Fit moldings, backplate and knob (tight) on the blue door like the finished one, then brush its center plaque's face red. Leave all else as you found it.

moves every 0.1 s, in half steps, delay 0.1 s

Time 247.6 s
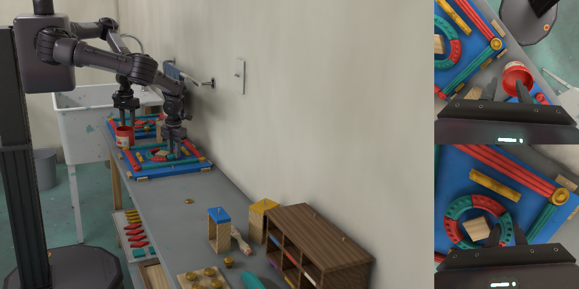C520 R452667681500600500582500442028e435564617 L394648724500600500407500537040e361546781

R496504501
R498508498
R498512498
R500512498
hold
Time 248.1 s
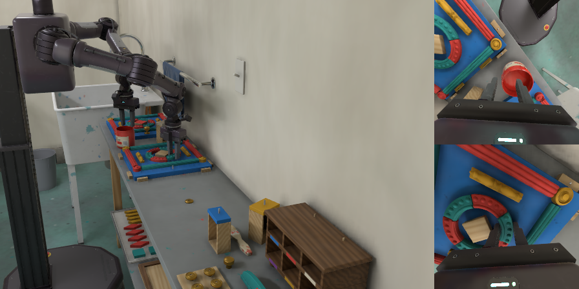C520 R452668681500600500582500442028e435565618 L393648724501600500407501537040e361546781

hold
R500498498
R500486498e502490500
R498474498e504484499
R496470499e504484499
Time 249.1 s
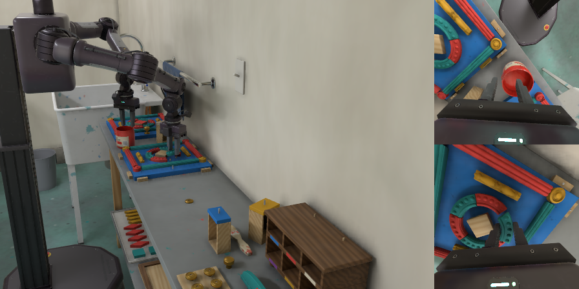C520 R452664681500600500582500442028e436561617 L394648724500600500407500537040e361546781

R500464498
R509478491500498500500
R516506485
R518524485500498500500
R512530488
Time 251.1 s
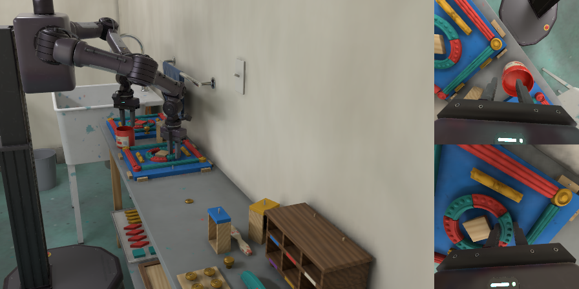C520 R452668681500600500582500443028e435564618 L394648724500600500407500537040e361546781

R498512498
R500512500
R500504500
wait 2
R498498498
hold
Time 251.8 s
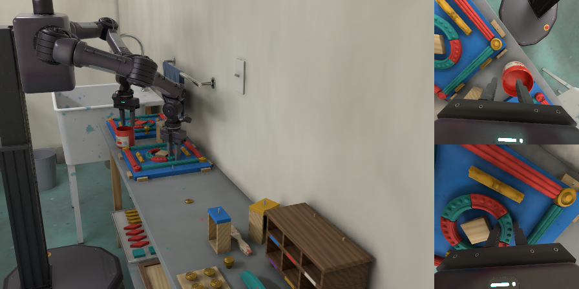C520 R452670681500600500582500443028e435565618 L394648724500600500407500537040e361546781

hold
hold
R498498500500500500510
R498498500500500500506
hold
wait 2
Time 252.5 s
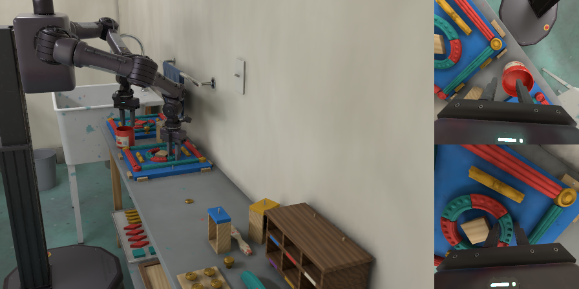C520 R452670681500600500583500444034e435565618 L394648724500600500407500537040e361546781

hold
R499488494
R502458490
R508440473500500498507
R518448431
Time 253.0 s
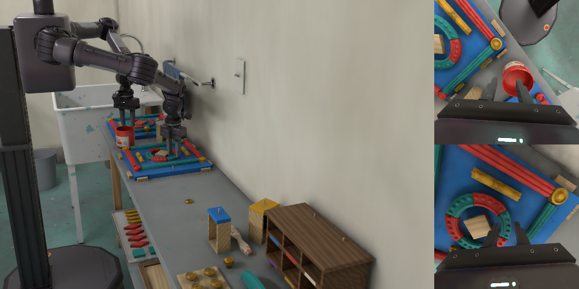C520 R452664680500600500583500444034e435563616 L394648724500600500407500537040e361546781

R527468395
R533480380500502502500e492472408
R534488378
R532496378
R533500380500502500500
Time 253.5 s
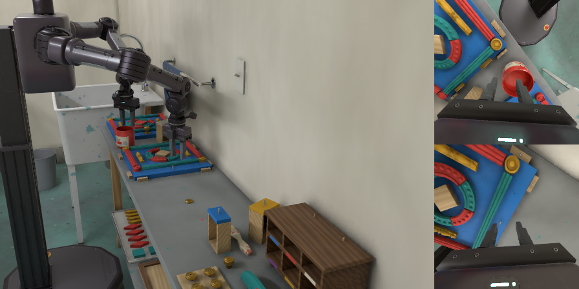C520 R461657651500600500582500443041e434555593 L394648724500600500407500537040e361546781

R533504380
R531508380
R531512382498502500500e475490455
R533514382
R533516384500502498500
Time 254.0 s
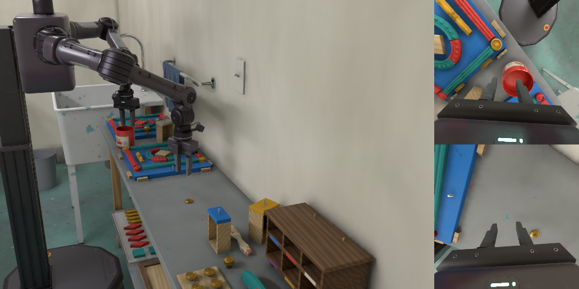C520 R470659617500600500581500442041e425553573 L394648724500600500407500537040e361546781

R528516393
R524510414
R514506441
R504502473
hold
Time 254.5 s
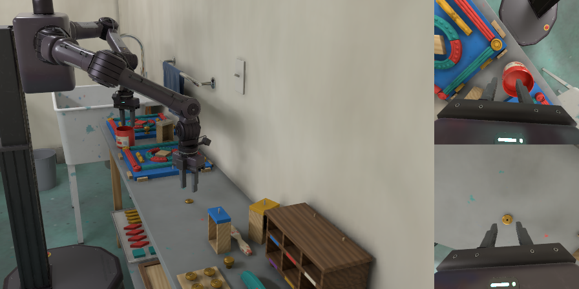C520 R477663594500600500581500441041e420553566 L394648724500600500407500537040e361546781

hold
hold
hold
hold
R496498503
hold
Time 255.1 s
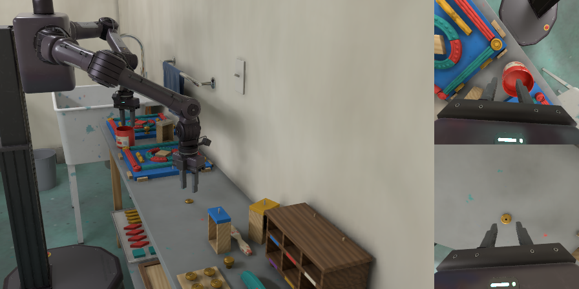C520 R477663594500600500581500441041e420553566 L394648724500600500407500537040e361546781

hold
R498496502
hold
R498500500
R498522500
R498548502
R498552502
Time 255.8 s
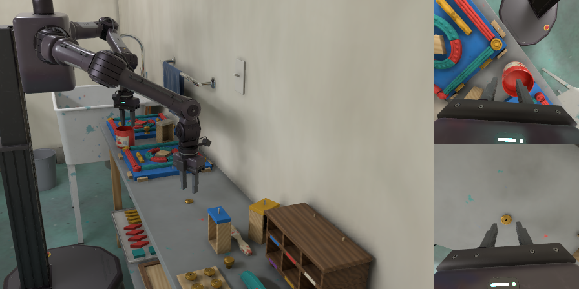C520 R477667594500600500581500441041e421556568 L394648724500600500407500537040e361546781

R498542502500500500460e516518526
R496522503
R498504500
hold
hold
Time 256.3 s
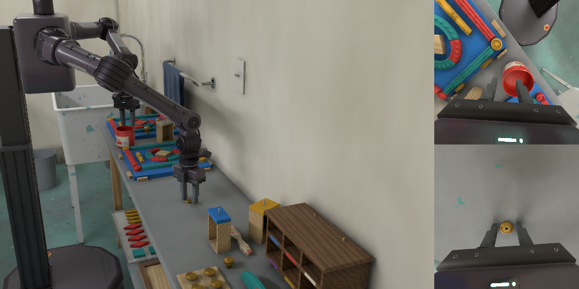C520 R477675594500600500581500441040e423558571 L394648724500600500407500537040e361546781

R496498503
R496496503
R496472503
R497440507500498500500
R487424532500488500500
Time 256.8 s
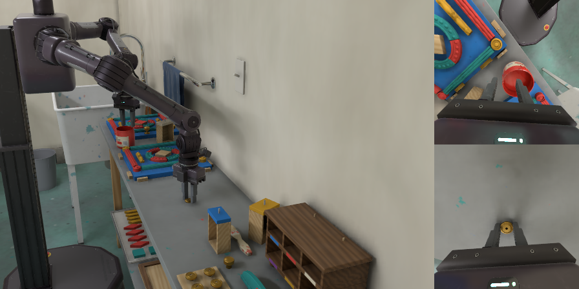C520 R477671595500600500581500441027e422555568 L394648724500600500407500537040e361546781

R472430569500476500500
R462452597500468500500
R458476609500462500500e527492534
R457488616498460500500
R457490616500460500500
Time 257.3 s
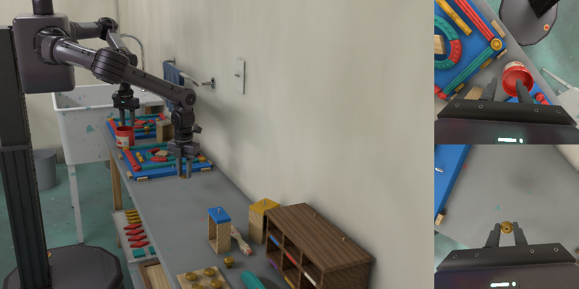C520 R469658617501600500594499465027e425551572 L394648724500600500407500537040e361546781

R455490616500460502500
R455490616500460502500
R456490614500460500500e534500576
R456492610502462500500e530498578
R468508584502472500500
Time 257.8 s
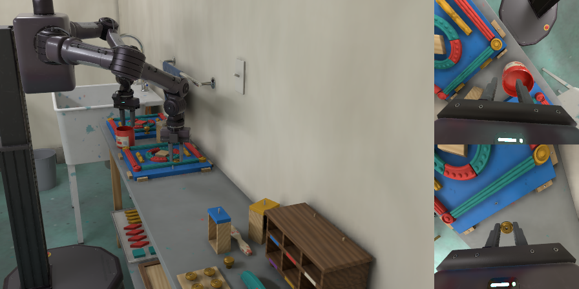C520 R458656646500600500600500499027e432552586 L394648724500600500407500537040e361546781

R481530547500484500500
R491528520500492500500
R497512505
R498500498
hold
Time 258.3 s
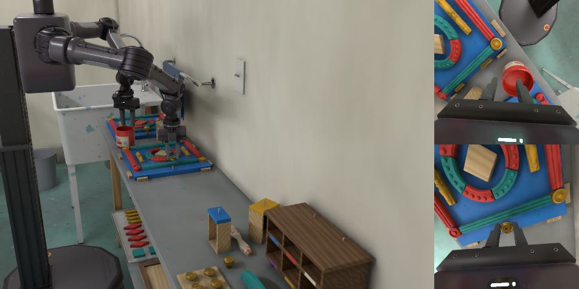C520 R454661659500600500599500515027e435555597 L394648724500600500407500537040e361546781

hold
hold
hold
R500498498
hold
hold
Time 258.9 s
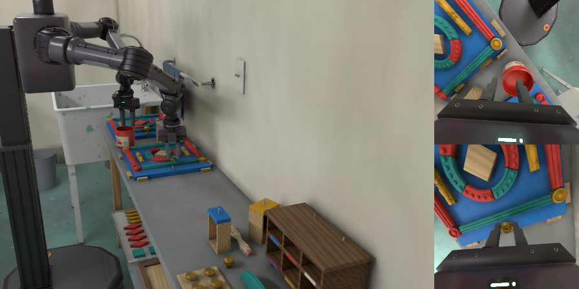C520 R454660658500600500599500514027e435555597 L394648724500600500407500537040e361546781

hold
R499502492
R500506486
R500506484
R500506486
R499512490
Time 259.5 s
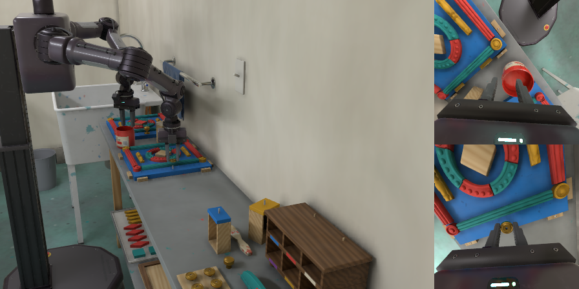C520 R454662655500600500599500514027e435555595 L394648724500600500407500537040e361546781

R497520496
R498522500
R498518500
R498508500
hold
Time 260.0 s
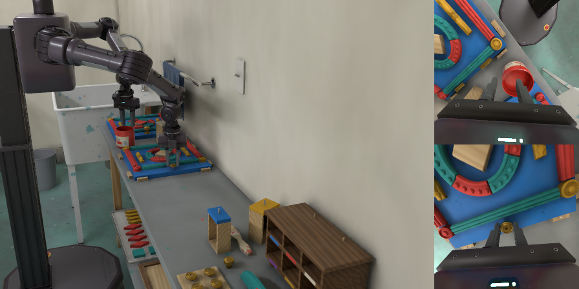C520 R454667655500600500599500515027e434558596 L394648724500600500407500537040e361546781

hold
R498508500
R498518498500500500510
R498514498500500500509
hold
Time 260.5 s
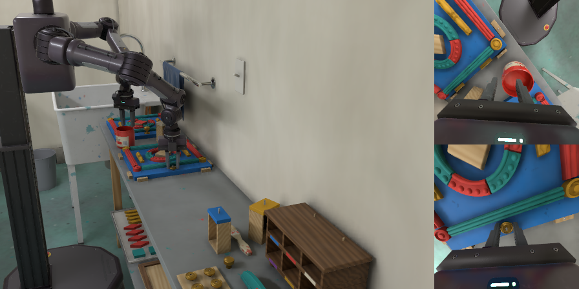C520 R454670655500600500599500514027e434559596 L394648724500600500407500537040e361546781

hold
R498500500
hold
R498494500
R500466500500502500500
R503430495500508500500
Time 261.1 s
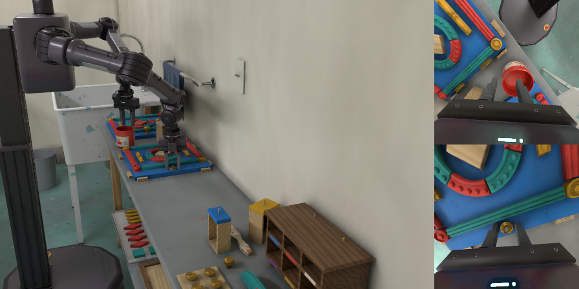C520 R454669655500600500599500514036e434559596 L394648724500600500407500537040e361546781

R514404486502524500500e497454466
R527390476504542499464e491448455
R534386469506554499500
R539388464506560499500
R543396461504562499500e485448468
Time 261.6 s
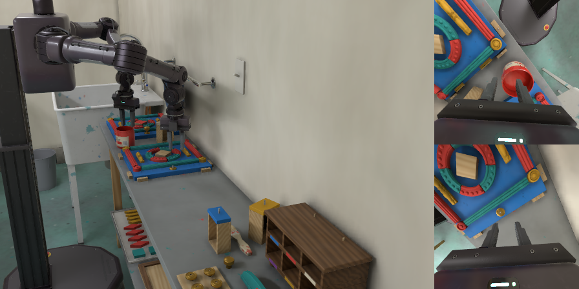C520 R460644651501600503599499485036e432548585 L394648724500600500407500537040e361546781

R546410459504562499500e486436476
R554440454506562497500e488446486
R561470448503564495500e490476485
R564482444503564495500e495498491
R559484447503560495500e497504494
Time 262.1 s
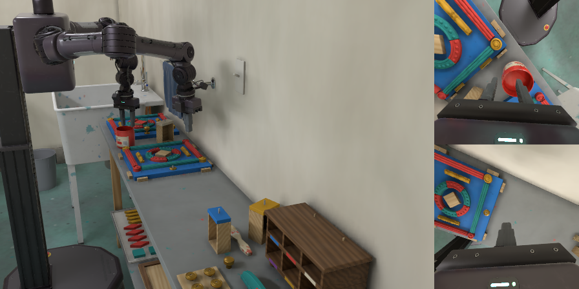C520 R476624637507600506569500427000e427536576 L394648724500600500407500537040e361546781

R546484457503550495500e497498496
R532486471501536496500e500500500
R516490485500520498500
hold
hold
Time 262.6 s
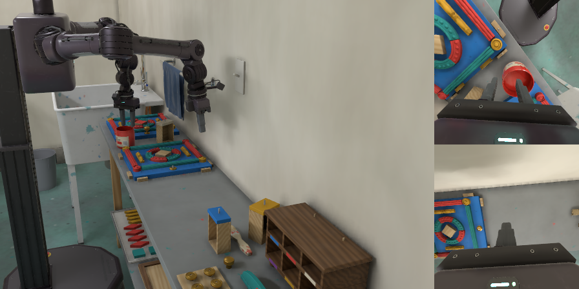C520 R486621628511599505539500408000e426536575 L394648724500600500407500537040e361546781

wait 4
R496498501
hold
hold
hold
B500498500
B500494500
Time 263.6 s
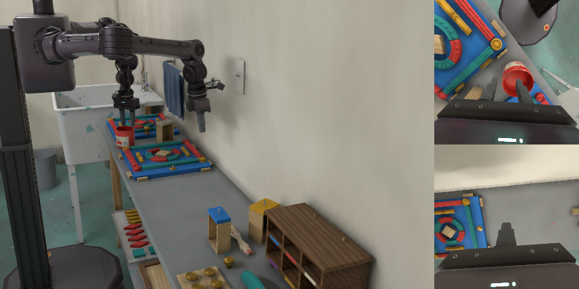C520 R486621628511599505540500408000e426536575 L394648724500600500407500537040e361546781

B500489500
B500485500
B500481501
B500477501
B500472501
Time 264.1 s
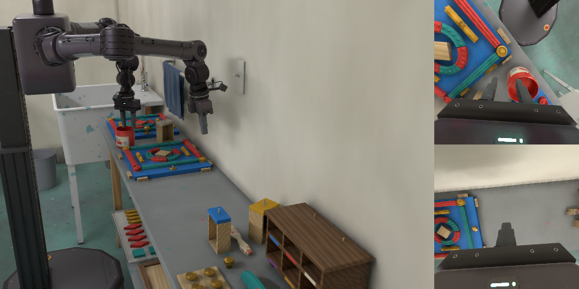C520 R489621621511599505540500408000e429536569 L397648717500600500407500537040e363546775

B499468501
R498498498 B499465501
B500462501
B500458501
B500455501
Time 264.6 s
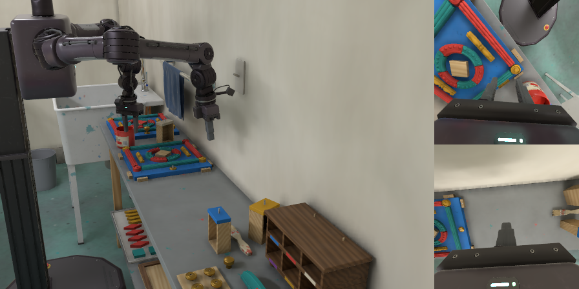C520 R497621602511599505540500409000e438536548 L404648697500600500407500536040e371546754

B500452501
B500449501
B499446501
B499444501
B500442502
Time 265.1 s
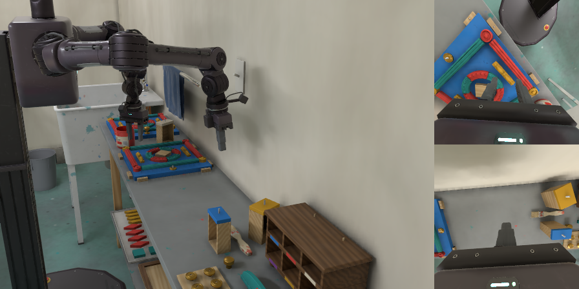C520 R507621579511599505541500409000e446536528 L414648674500600500407500536040e379546734

B500441502
B500439502
B500437501
B500436502
B499436502
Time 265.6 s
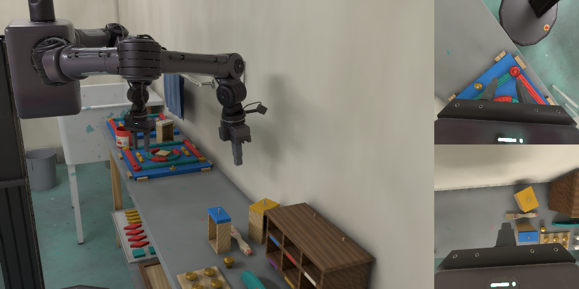C520 R521621546511599505541500409000e462536491 L428648640500600500406500535040e393546696

B499435502
B499434501
B500435501
B500436502
B500436502
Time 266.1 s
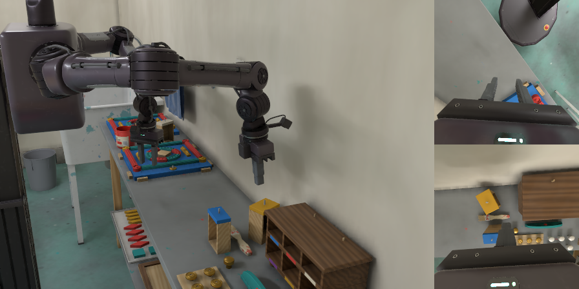C520 R535621513511599505542500409000e477536458 L441648607500600500406500535040e406546663

B499437502
B499438502
B500440502
B500442501
B500444501
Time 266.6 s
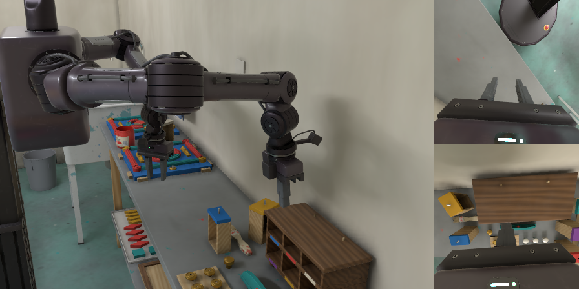C520 R547621486511599505543500410000e488536434 L452648579500600500406500534040e416546638

B500446501
B500448502
R496498501 B499451501
B499455501
B500458501
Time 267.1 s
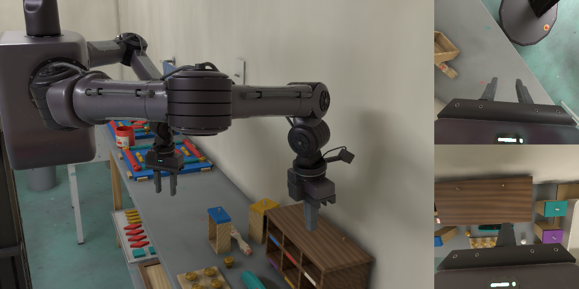C520 R559621460511599505543500410000e500536407 L464648553500600500406500534040e427546611

B500461501
B500465501
B500469501
B500472501
B500476501
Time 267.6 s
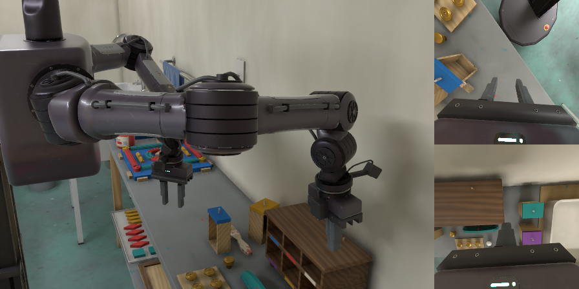C520 R568621441511599505543500410000e510536386 L472648534500600500406500533040e436546590

B500480501
B499485500
B499489500
B500493500
hold
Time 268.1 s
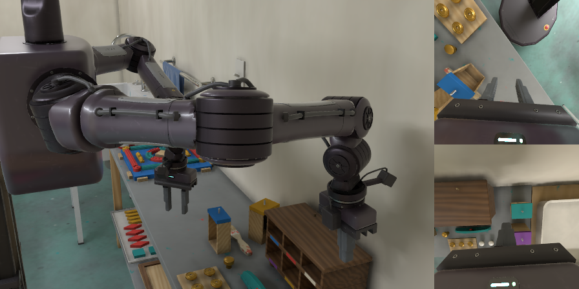C520 R571621434511599505543500410000e513536379 L475648526500600500406500533040e439546583

hold
hold
hold
hold
hold
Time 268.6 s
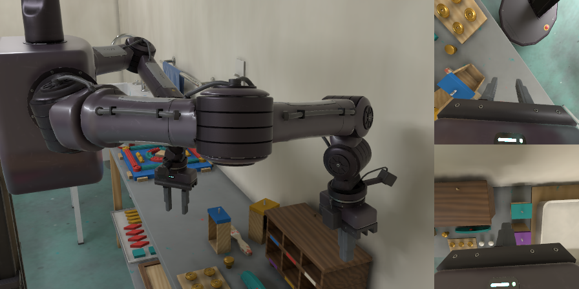C520 R571621435511599505544500410000e513536379 L475648527500600500406500533040e439546583

L518492485
L542484469
L564480456
L577478446
L580480440500502500500
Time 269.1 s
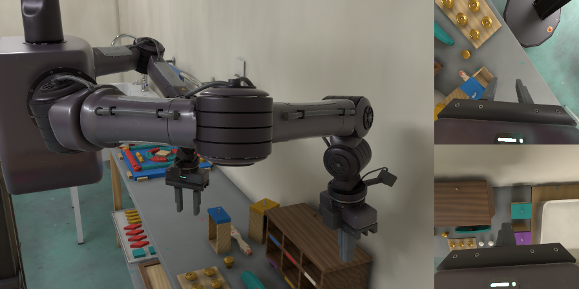C520 R571621434511599505543500410000e513536379 L488644518500600500406500533040e451545574

L582488439500504500500e568498429
L580502442e565502424
L575520446500502500500
L559550459500504500500
L539572474
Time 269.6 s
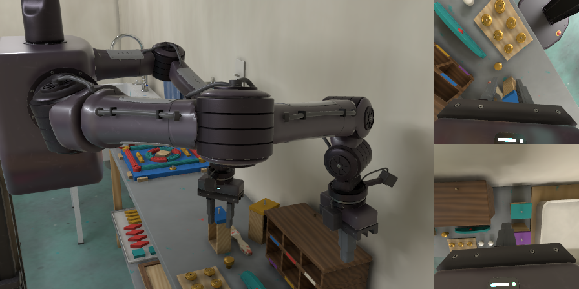C520 R571621434511599505543500410000e513536379 L510648502499600500407499536040e467548554

L518570487
L505554495
L500528498
hold
hold
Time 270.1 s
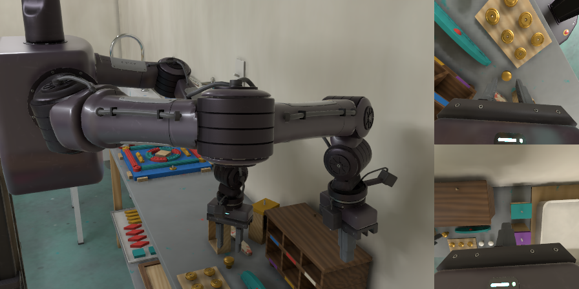C520 R571621434511599505544500410000e513536379 L513660500499600500407499537040e469555548

hold
L498500502
L498514502
L496540503
L496550503500500498500
L496546503
